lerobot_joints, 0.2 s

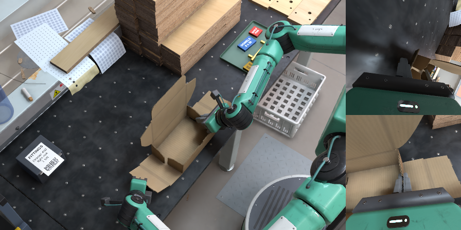R joints 59 11 -93 103 14 -95 101, 547 60 891, 71 -6 -70, -13 -99 -4, 3. L joints 48 70 -67 89 120 -47 14, 595 398 908, 32 -64 -70, 19 -68 71, 0. Torso joints 702. Base. Camera 168 876 2308, 28 -46 -84, -87 -50 -2
{"right_j1.pos": 59.2, "right_j2.pos": 10.5, "right_j3.pos": -93.5, "right_j4.pos": 102.7, "right_j5.pos": 13.7, "right_j6.pos": -94.6, "right_j7.pos": 101.0, "right_grip.pos": 2, "left_j1.pos": 48.1, "left_j2.pos": 69.8, "left_j3.pos": -66.8, "left_j4.pos": 89.4, "left_j5.pos": 119.7, "left_j6.pos": -46.6, "left_j7.pos": 14.4, "left_grip.pos": 0, "t1.pos": 702.3, "forward.pos": 0.0, "left.pos": 0.0, "turn_left.pos": 0.0}

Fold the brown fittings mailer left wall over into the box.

{"right_j1.pos": 58.8, "right_j2.pos": 9.5, "right_j3.pos": -94.9, "right_j4.pos": 101.2, "right_j5.pos": 11.8, "right_j6.pos": -95.6, "right_j7.pos": 101.4, "right_grip.pos": 0, "left_j1.pos": 47.3, "left_j2.pos": 72.0, "left_j3.pos": -65.9, "left_j4.pos": 95.2, "left_j5.pos": 116.9, "left_j6.pos": -40.3, "left_j7.pos": 13.9, "left_grip.pos": 18, "t1.pos": 701.4, "forward.pos": 0.2, "left.pos": 0.0, "turn_left.pos": 0.0}
